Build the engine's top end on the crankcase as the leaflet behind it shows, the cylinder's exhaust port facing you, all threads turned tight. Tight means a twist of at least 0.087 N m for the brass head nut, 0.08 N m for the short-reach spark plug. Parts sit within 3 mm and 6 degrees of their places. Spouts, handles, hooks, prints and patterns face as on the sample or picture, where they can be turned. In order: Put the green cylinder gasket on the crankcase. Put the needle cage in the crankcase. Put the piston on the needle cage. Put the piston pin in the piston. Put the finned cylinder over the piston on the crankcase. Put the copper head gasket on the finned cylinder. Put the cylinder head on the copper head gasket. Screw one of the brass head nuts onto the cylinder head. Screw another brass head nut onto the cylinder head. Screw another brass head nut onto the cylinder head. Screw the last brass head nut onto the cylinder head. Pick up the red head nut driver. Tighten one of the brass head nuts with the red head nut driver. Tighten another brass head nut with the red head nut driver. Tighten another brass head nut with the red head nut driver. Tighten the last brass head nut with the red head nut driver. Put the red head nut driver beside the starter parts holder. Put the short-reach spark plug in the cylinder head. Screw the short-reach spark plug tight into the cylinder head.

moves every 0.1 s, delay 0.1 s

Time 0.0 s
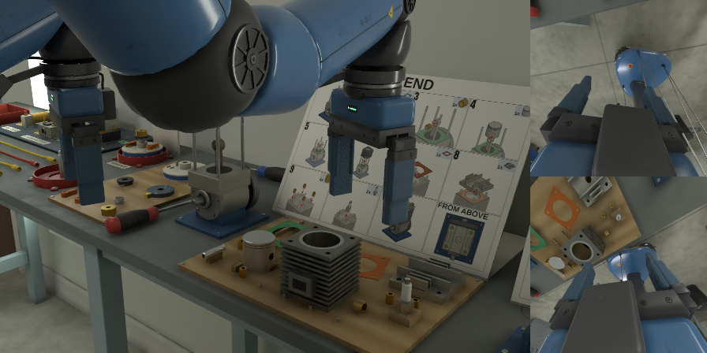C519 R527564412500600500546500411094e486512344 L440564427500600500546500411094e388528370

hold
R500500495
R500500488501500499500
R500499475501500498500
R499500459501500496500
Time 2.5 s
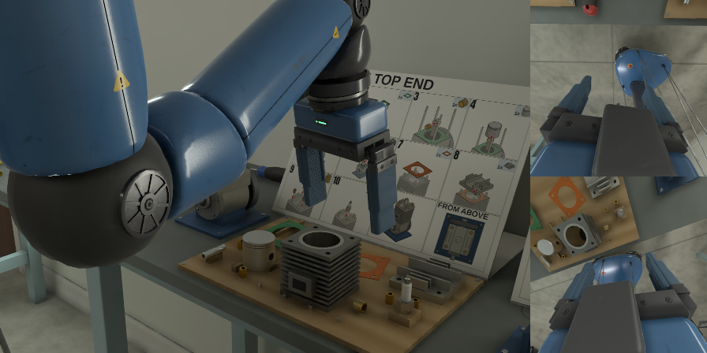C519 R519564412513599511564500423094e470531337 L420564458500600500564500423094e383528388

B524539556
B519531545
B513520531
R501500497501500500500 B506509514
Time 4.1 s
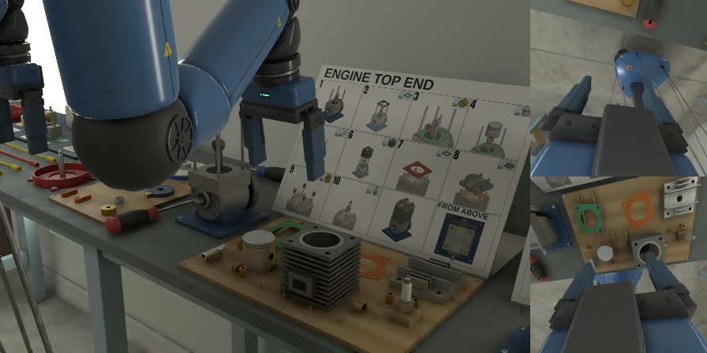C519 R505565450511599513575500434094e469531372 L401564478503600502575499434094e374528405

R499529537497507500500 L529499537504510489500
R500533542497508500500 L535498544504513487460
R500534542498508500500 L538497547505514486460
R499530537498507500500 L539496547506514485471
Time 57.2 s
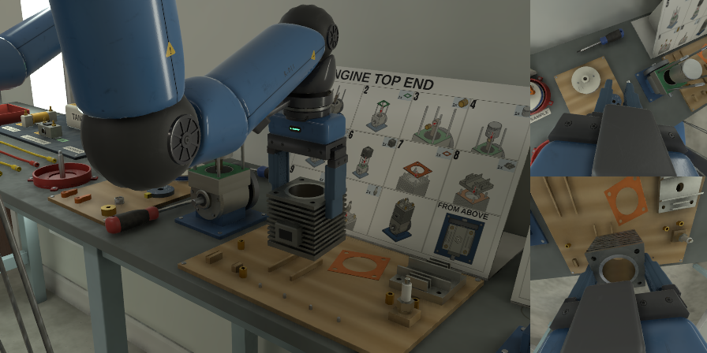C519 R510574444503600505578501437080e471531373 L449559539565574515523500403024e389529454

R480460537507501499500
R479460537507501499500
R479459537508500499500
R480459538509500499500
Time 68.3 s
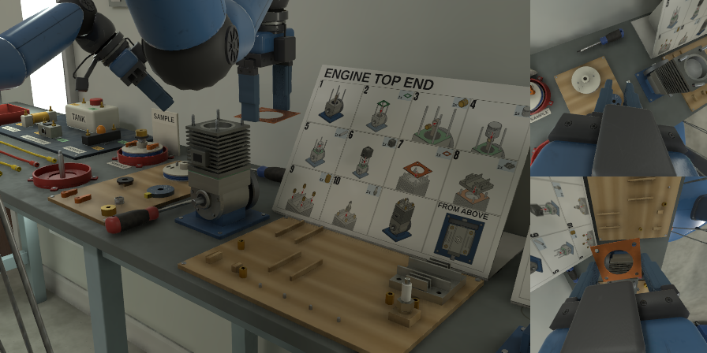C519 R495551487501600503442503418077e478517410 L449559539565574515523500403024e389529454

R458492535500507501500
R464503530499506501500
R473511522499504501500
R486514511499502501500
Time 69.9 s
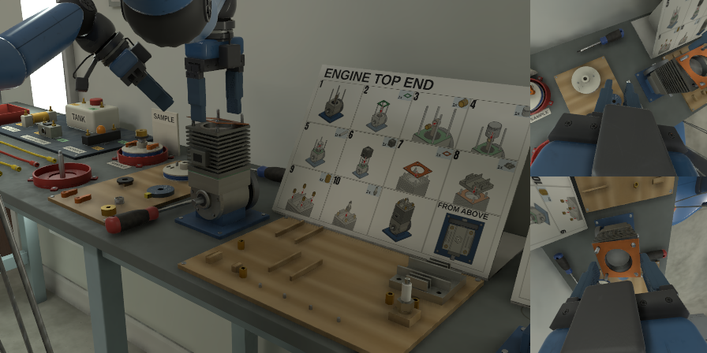C519 R476558503500600500434500425075e470507424 L449559539565574515523500403024e389529454

R500509499500501500512
R500505500500500500500
hold
hold
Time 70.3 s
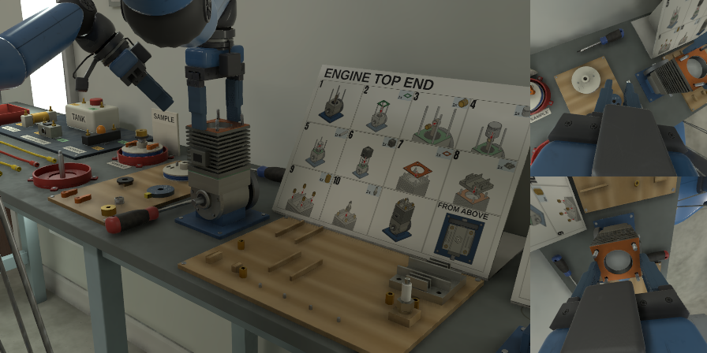C519 R476561503500600500433500425072e470507423 L449559539565574515523500403024e389529454

hold
hold
hold
hold
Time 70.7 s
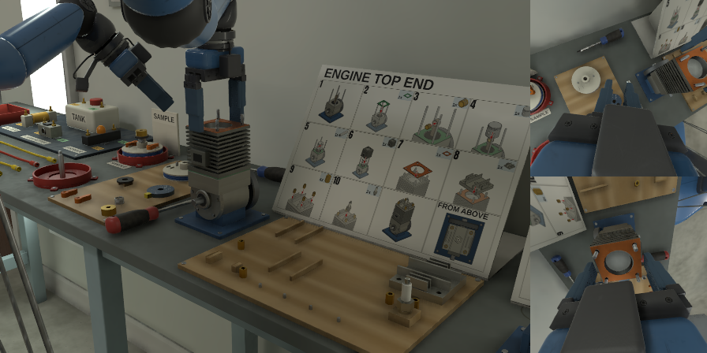C519 R476561503500600500433500425087e470507423 L449559539565574515523500403024e389529454

R499492499
R501485498500500500506
R508487493
R517495486
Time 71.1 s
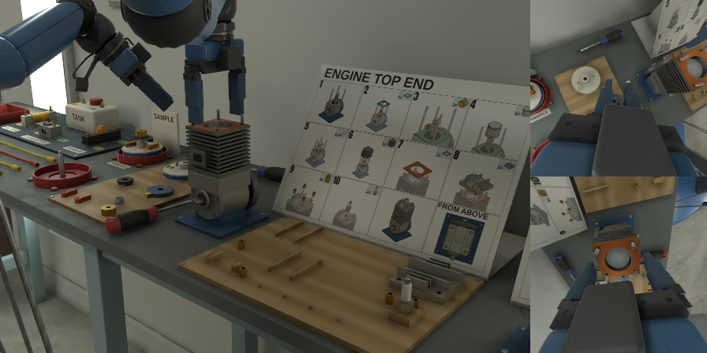C519 R477557502500600500433500425087e470507423 L449559539565574515523500403024e389529454

R528505477
R537513470
R542517465500499500500
R543519464
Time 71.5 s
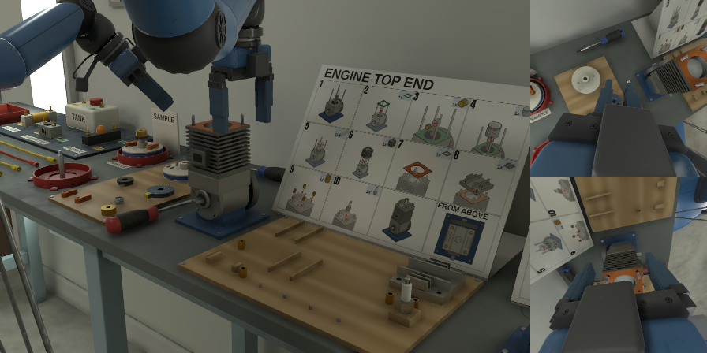C519 R490560492500600500434500425093e474513415 L449559539565574515523500403024e389529454

R543519464
R543518465
R543518465
R543518465
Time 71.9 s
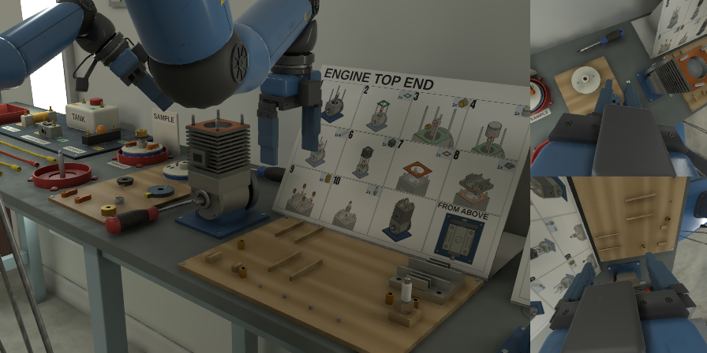C519 R510569476500600500434500425093e480520403 L449559539565574515523500403024e389529454

R543519464
R543519464500499500500
R542518465
R542518464
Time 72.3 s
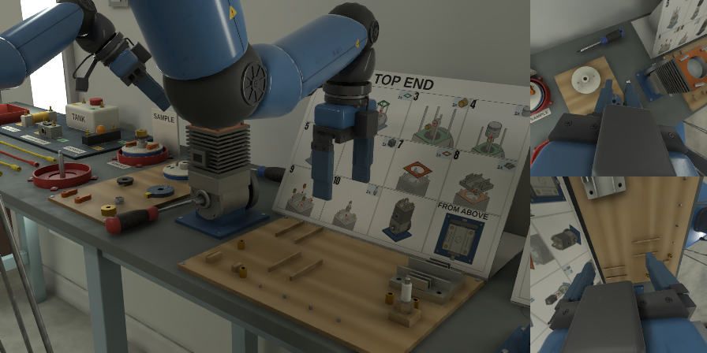C519 R529577460499600500435500424093e485523394 L449559539565574515523500403024e389529454

R542518465
R541517466
R536515471
R529512476
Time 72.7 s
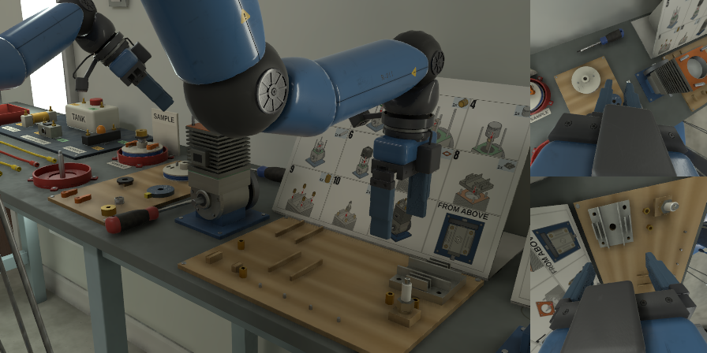C519 R547585445499600500435500424093e491524388 L449559539565574515523500403024e389529454

R520508484
R512504491499499499500
R505501496
R501500499500500500500
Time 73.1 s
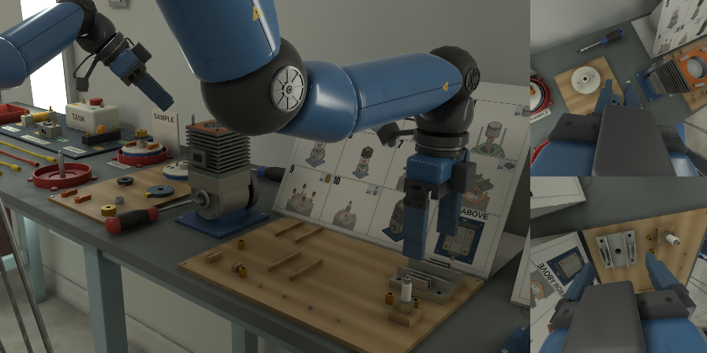C519 R555589438500600500435500424093e495523387 L449559539565574515523500403024e389529454

hold
hold
R499505500
R499512501
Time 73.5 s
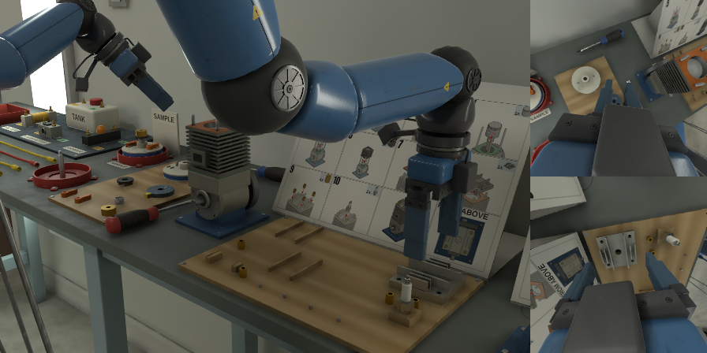C519 R555589438500600500435500424093e495523387 L449559539565574515523500403024e389529454

R499519501500500499500
R500522501
R500521501
R500518500
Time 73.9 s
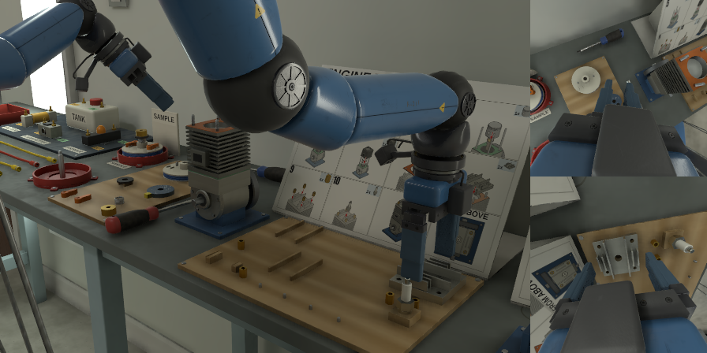C519 R555598439500600500435500424093e495523387 L449559539565574515523500403024e389529454

R500514500
R500511500
hold
R499501499
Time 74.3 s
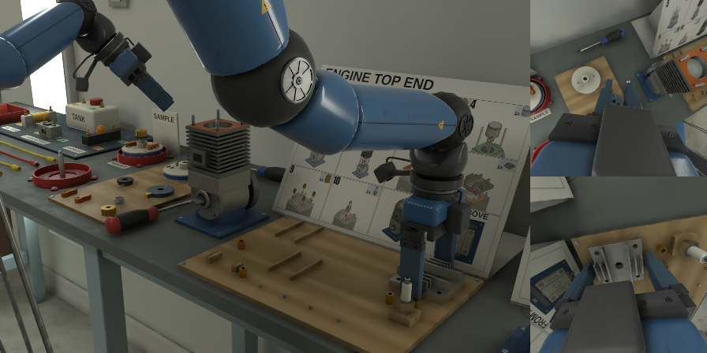C519 R555604439500600500435500424093e497522389 L449559539565574515523500403024e389529454

hold
R500500500500500500460
R500500500500500500460
R500499500500500500460
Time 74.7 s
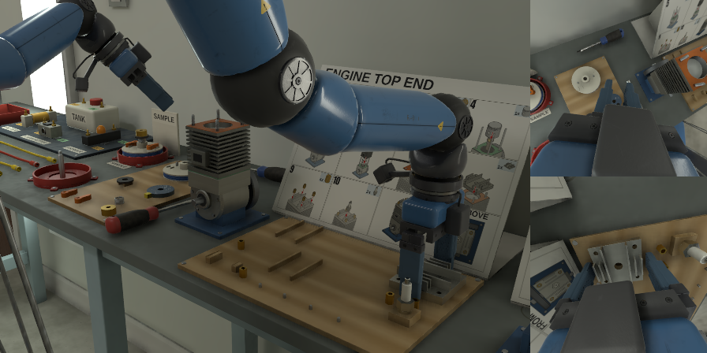C519 R555604439500600500435500424093e497522389 L449559539565574515523500403024e389529454

R500499500500500500460
R500499500500500500490
R500499500500500500490
R500499500500500500490
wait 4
R499492500500499500500
R497484502500498500500
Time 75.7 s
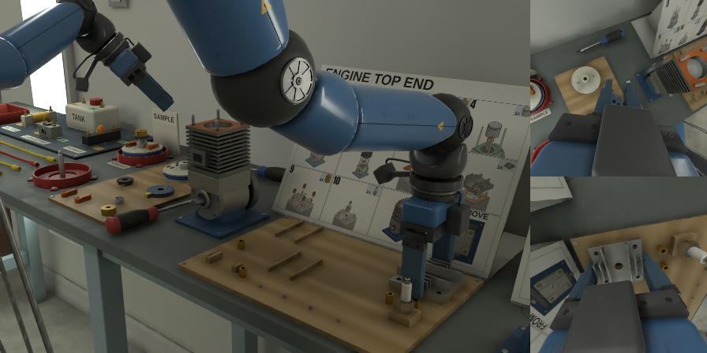C519 R555604439500600500435500424080e497522389 L449559539565574515523500403024e389529454

R490479507500495500500
R483474513500491500500
R474470522500485500500
R466469528500481500500
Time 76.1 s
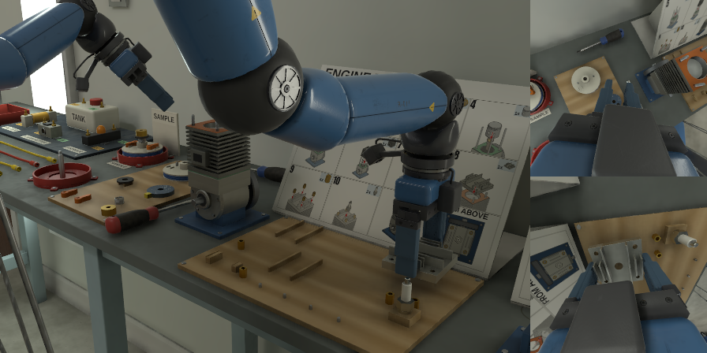C519 R551595442501600500442500419080e493523388 L450559539565574515523500403024e389529454

R463468530500479500500
R462467531500479501500
R462467531500479501500
R463467531500479500500
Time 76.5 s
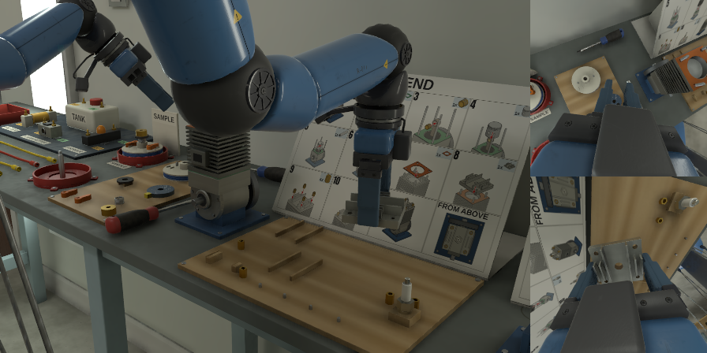C519 R537583453501600500465501406080e487524391 L449559539565574515523500403024e389529454

R463467531501479500500
R463467531501478500500
R462468531501478500500
R462467532502479499500
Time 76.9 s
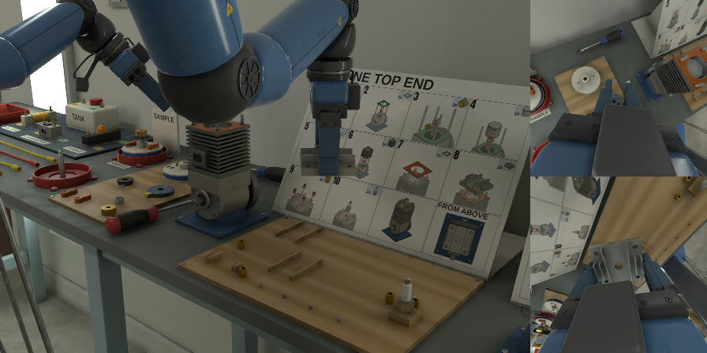C519 R519567469501600501502501400080e483522397 L450559539565574515523500403024e389529454

R462468531502479499500
R462469531501479500500
R460474533500478500500
R458480534500476500500
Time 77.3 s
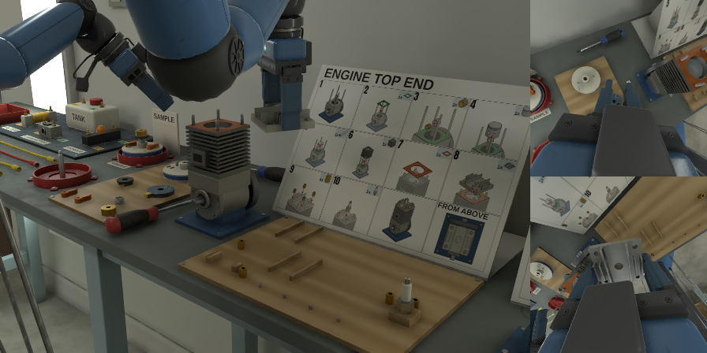C519 R502553482501600504534503406080e479518407 L449559539565574515523500403024e389529454

R457488534500476500500
R459496533500477500500
R467505527499481500500
R476511519499487500500
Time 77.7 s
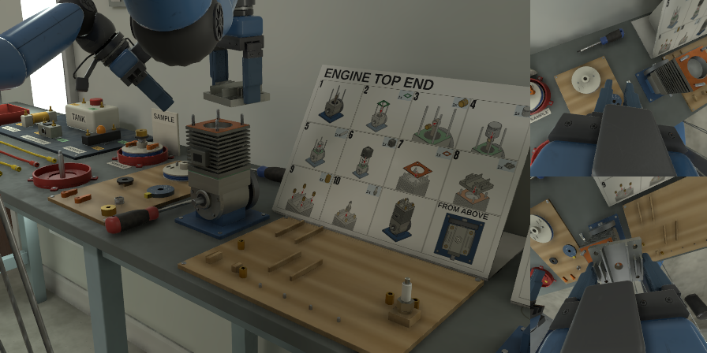C519 R483548498501600503565502424080e473510419 L449559539565574515523500403024e389529454

R488513509499493500500
R497511502499498501500
R500506499499500501500
R501501499
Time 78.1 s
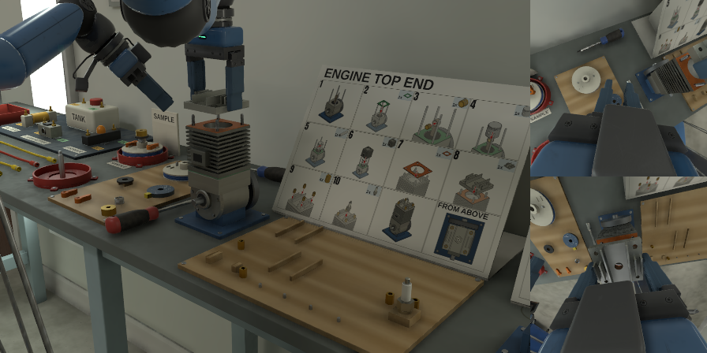C519 R476553503500600501575501434080e470507424 L449559539565574515523500403024e389529454

hold
hold
R500503499
R500507499
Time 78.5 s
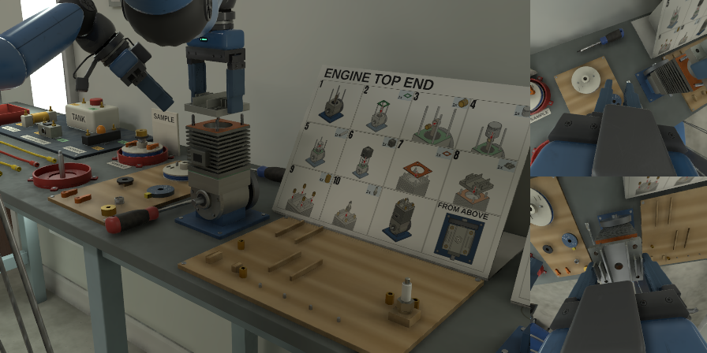C519 R476554503500600500575500434080e470507424 L449559539565574515523500403024e389529454

R500510499
R500511499
R500510499
R500508500
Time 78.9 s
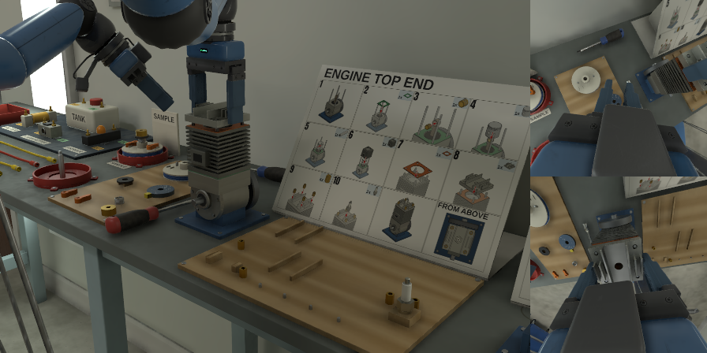C519 R476559503500600500575500433080e470507423 L449559539565574515523500403024e389529454

hold
hold
hold
R500502500500500500511
hold
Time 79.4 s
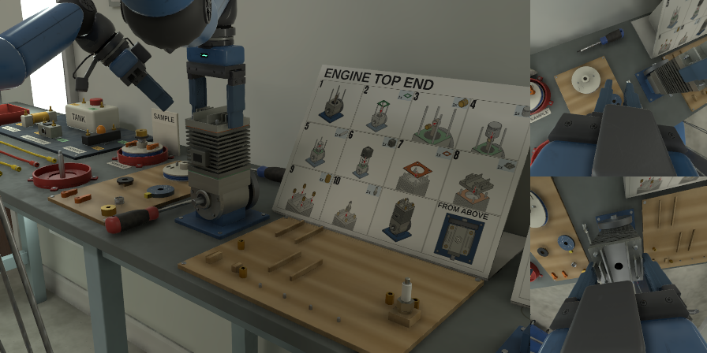C519 R476560503500600500575500434080e470507423 L449559539565574515523500403024e389529454

hold
hold
R500498500
R500491500501500500500
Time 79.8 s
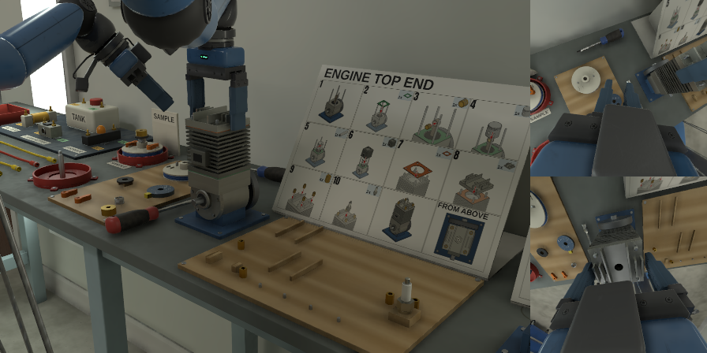C519 R476561503500600500575500434091e470507423 L449559539565574515523500403024e389529454

R500483500503500500500
R500472500504500500500
R500464498504498499460
R503471491505486498460
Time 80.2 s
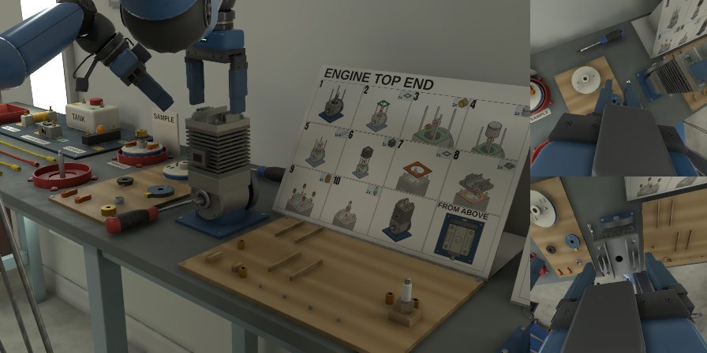C519 R476553503500600504575503434091e470508422 L449559539565574515523500403024e389529454

R507485481506472497460
R511495471505460495500
R512502465503453494460
R512514463499451494460
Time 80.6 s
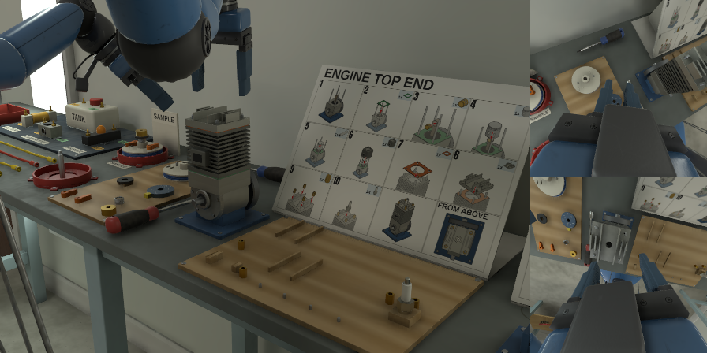C519 R479545495501599513594503467072e470515413 L449559539565574515523500403024e389529454

R511527464496452494464
R509541471496460495500
R507551477496469497500
R506554480495474498500
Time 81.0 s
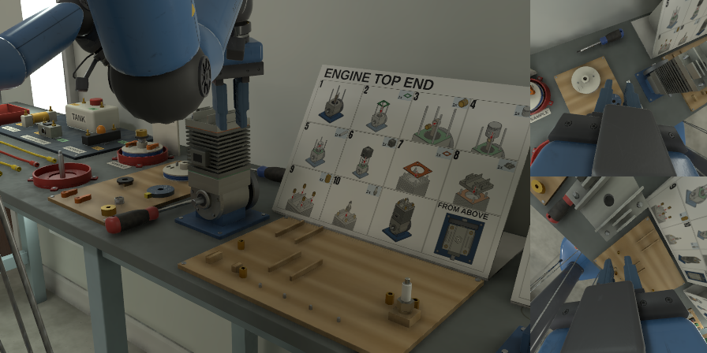C519 R484559479501599510591495540022e471523399 L449559539565574515523500403024e389529454

R505552481495476499500
R505545484496480499500
R504536487496484500500
R502525491497489500500
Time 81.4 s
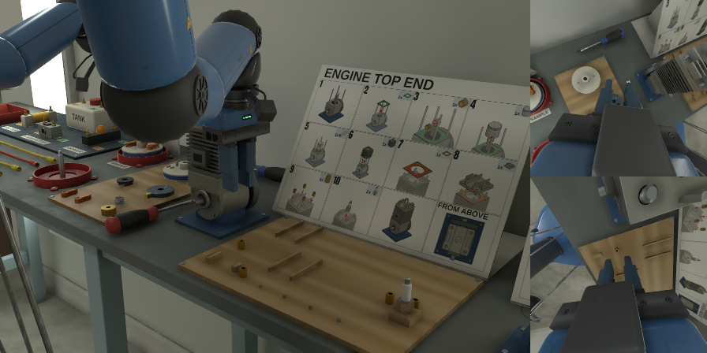C519 R487581472500600503573498569022e471526392 L449559539565574515523500403024e389529454

R501515495498494500500
R500506497499497500500
R500501499
hold
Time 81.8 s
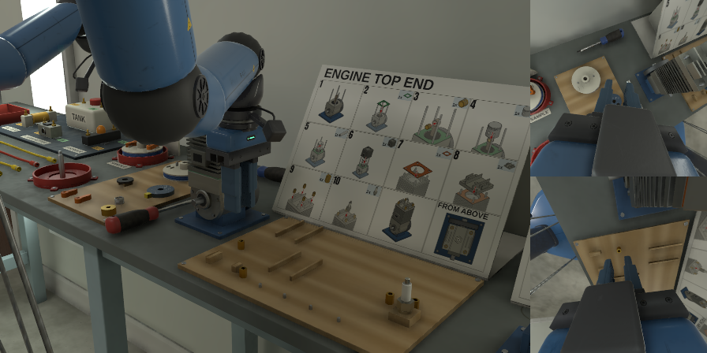C519 R487587469500600500566500575022e471527391 L449559539565574515523500403024e389529454

hold
R500504500500498500500
R500511500500495500500
R501518500500493500500
R501523500500491500500
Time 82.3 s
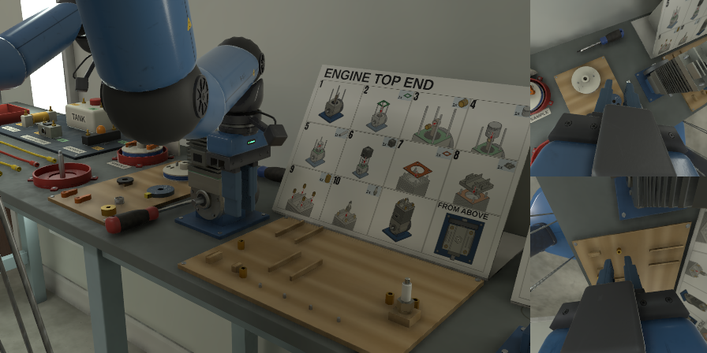C519 R487588469500600500564500577022e471527391 L449559539565574515523500403024e389529454

R501523500500493499500
R500520500
R500514500501499500500
R500509500
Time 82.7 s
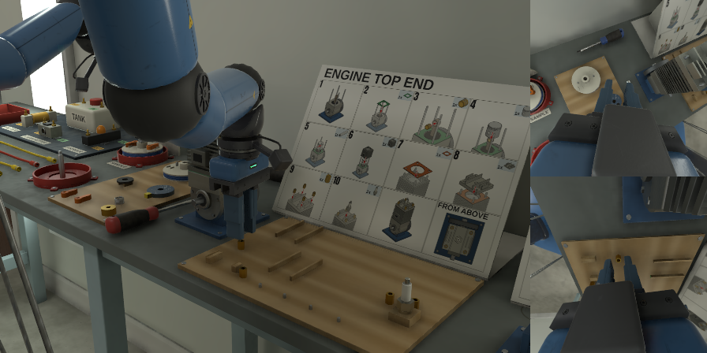C519 R488598469500600500556500583022e471526392 L449559539565574515523500403024e389529454

hold
R500501500
R500500500500500500478
hold
hold
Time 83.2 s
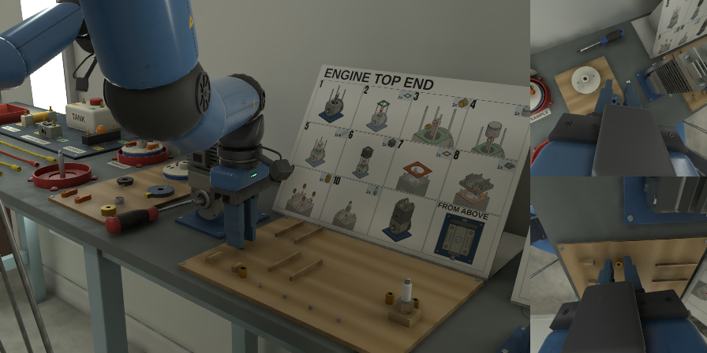C519 R488601469500600500556500583022e472526393 L449559539565574515523500403024e389529454

hold
hold
hold
hold
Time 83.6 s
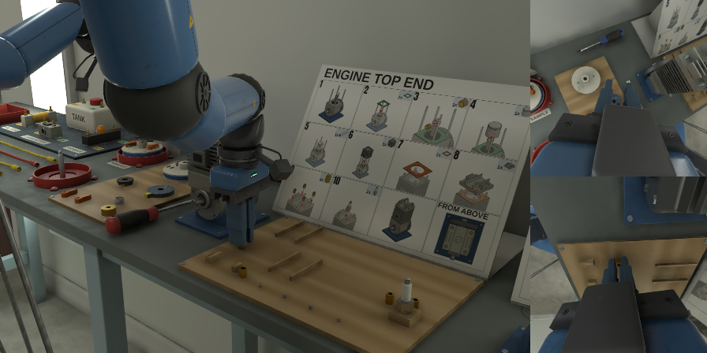C519 R488601469500600500556500583009e472526393 L449559539565574515523500403024e389529454

hold
R500493500
R499484501500499500500
R499476504500495500500
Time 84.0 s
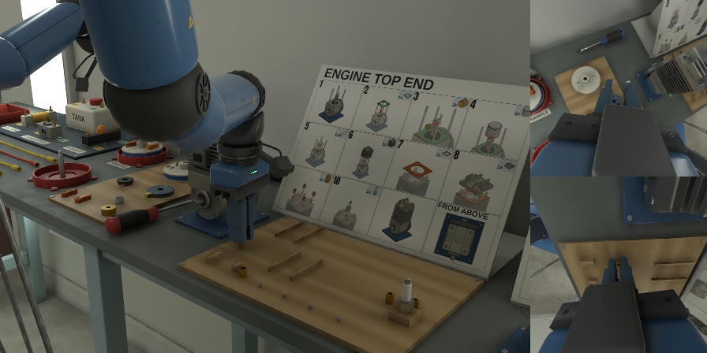C519 R488599470500600501555499583009e471526392 L449559539565574515523500403024e389529454

R498469507500491500500
R497460512501486500500
R496452516501481500500
R495448518502479499500
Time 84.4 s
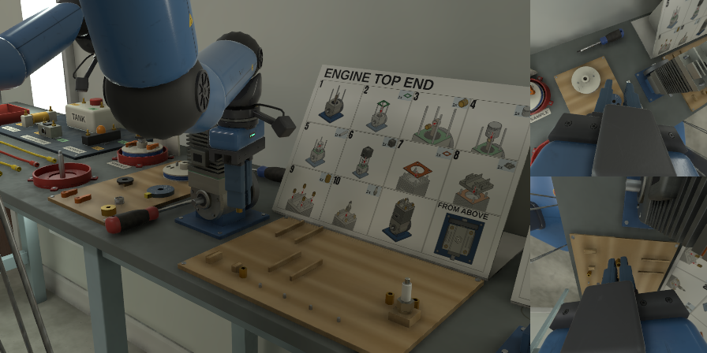C519 R486584474500600502540498592009e471526393 L449559539565574515523500403024e389529454

R495447519503478498500
R496446520504477498500
R495447521504476498500
R493452525503469498500
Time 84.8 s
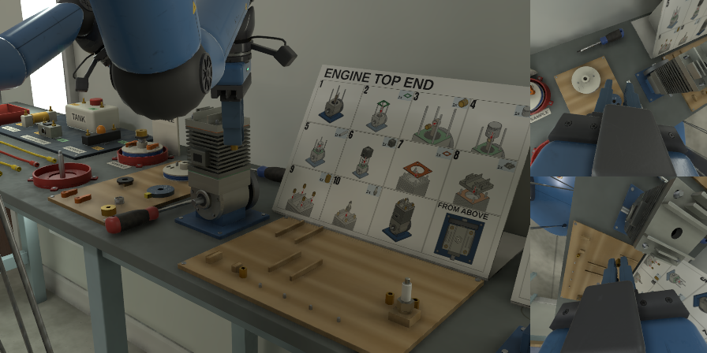C519 R485563481501600507511493599009e471523401 L449559539565574515523500403024e389529454

R492459532502462497500
R491472537500456496500
R489484539498452496500
R489493539496451497500
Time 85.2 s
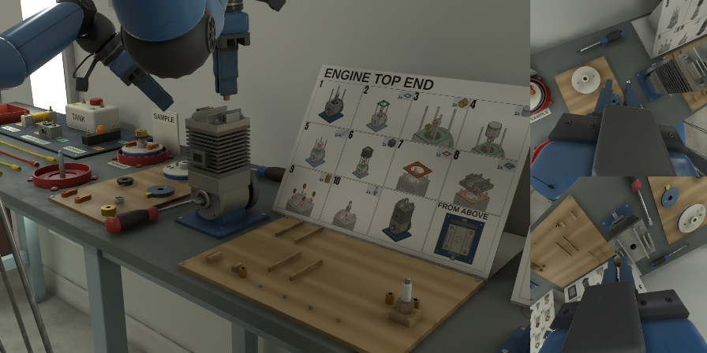C519 R481545497501600509448493585009e471514414 L449559539565574515523500403024e389529454

R490499537496453498500
R492507530496461499500
R494513521497470499500
R496514511498483500500
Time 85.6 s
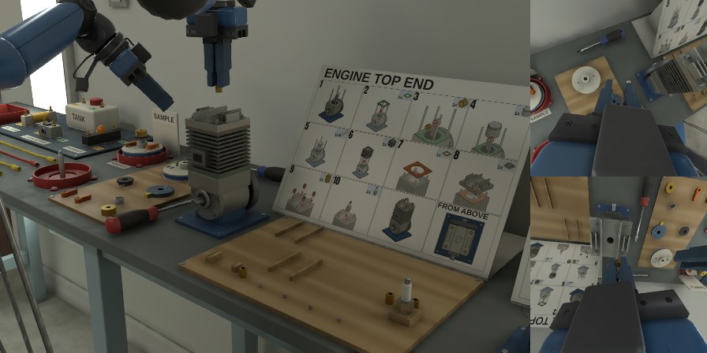C519 R476546512500600502407499537009e471500430 L449559539565574515523500403024e389529454

R499512503499494500500
R500507500
hold
hold
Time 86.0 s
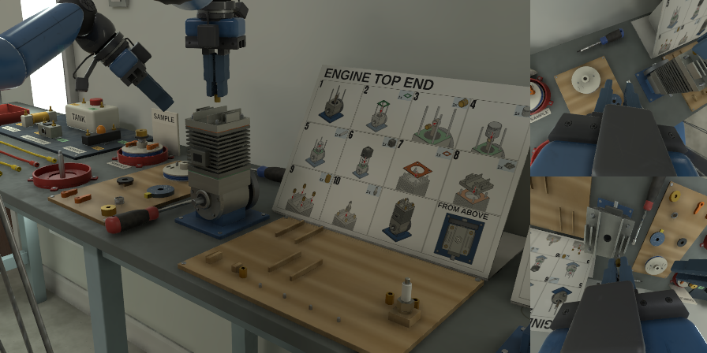C519 R476550513500600500404500527009e470495434 L449559539565574515523500403024e389529454

R500503500
R500507500
R500508500
R500507499
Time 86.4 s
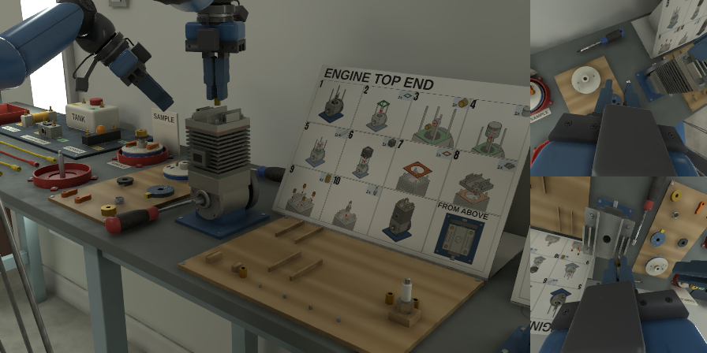C519 R476551513500600500404500527009e470495434 L449559539565574515523500403024e389529454

R500505499
R500503499500504500500
R500502500500524500500
R500500500499544500500
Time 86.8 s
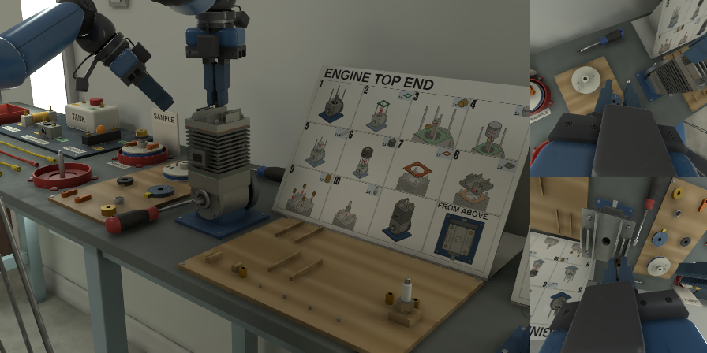C519 R476554513500600500406500534009e470496433 L449559539565574515523500403024e389529454

R500500499500553500500
R500500499500555500500
R500500499500555500500
R500500499500555500500
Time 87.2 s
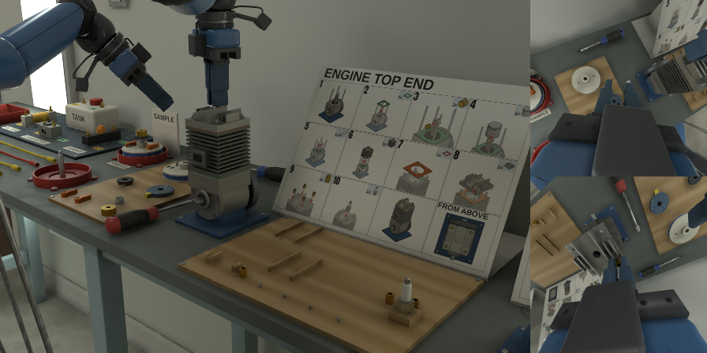C519 R476554513500600500459500591009e470496433 L449559539565574515523500403024e389529454

R500500499500555500500
R500500499500555500500
R500500499500556500500
R500500499500556500500
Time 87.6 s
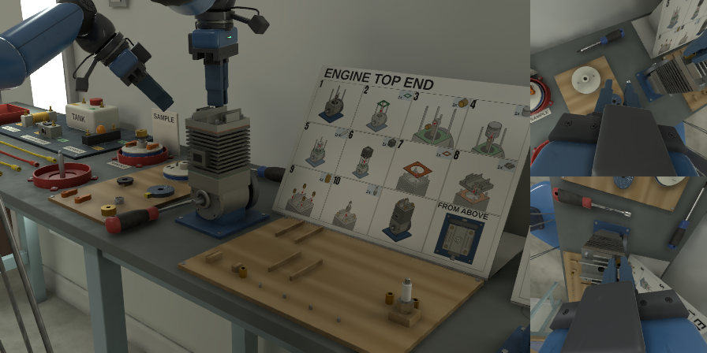C519 R476554514500600500541499591009e470496433 L449559539565574515523500403024e389529454

R500500499500555501500
R500500499500555501500
R500500499500555500500
R500500499499555500500
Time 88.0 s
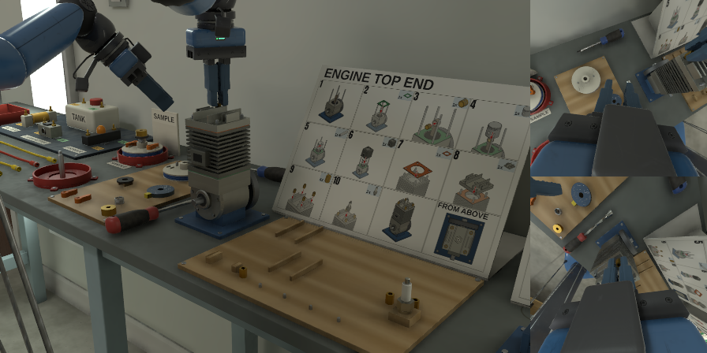C519 R476554514500600501592500539009e470496433 L449559539565574515523500403024e389529454

R500500499499555500500
R500500499500555500500
R499500499500555500500
R499500499500555500500
